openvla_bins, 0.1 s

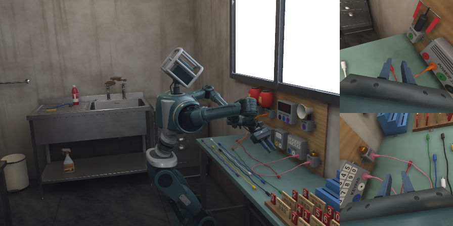R 561 201 1721, 49 74 -46, -84 27 -46, 27. L 482 100 2214, 34 47 81, 91 6 -42, 27. Base. Camera 717, -4 -98 -22

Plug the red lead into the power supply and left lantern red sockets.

129 134 112 126 138 134 63 128 133 126 128 120 126 62 128 128 128
